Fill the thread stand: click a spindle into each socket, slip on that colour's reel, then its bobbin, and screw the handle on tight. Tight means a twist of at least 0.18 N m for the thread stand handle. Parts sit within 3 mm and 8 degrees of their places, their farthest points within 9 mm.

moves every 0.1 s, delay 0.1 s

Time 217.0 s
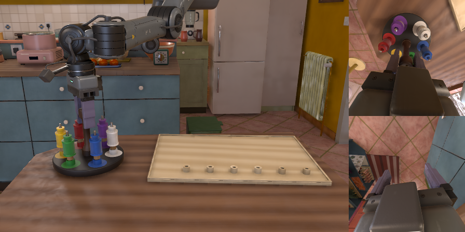C518 R381585660500600500472500596094e468539682 L443568447500600500556500417040e493506507

L500500501500498500500
L500500501500481500500
L500500500500460500500e497514514
L500500500500449500500
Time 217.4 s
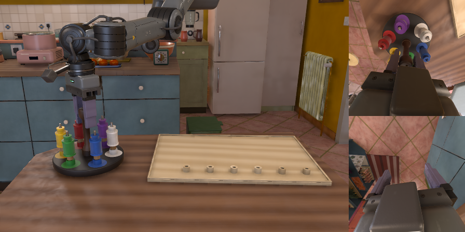C518 R381586660500600500472500596094e468539682 L443568447500600500572500431040e493507508

L500501501500446500500
L500501500500446499500
L500500500500447499500
L500500500499447500500
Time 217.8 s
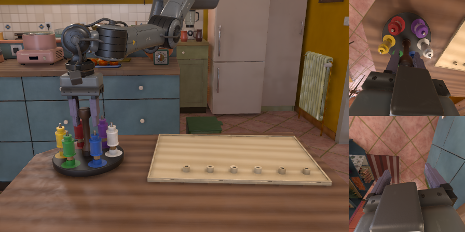C518 R381586660500600500472500596094e468539682 L443568447500600501600500506040e492514515

L500500500499447500500
L500500501500447500500
L500500500500446500500
L499500500500447499500
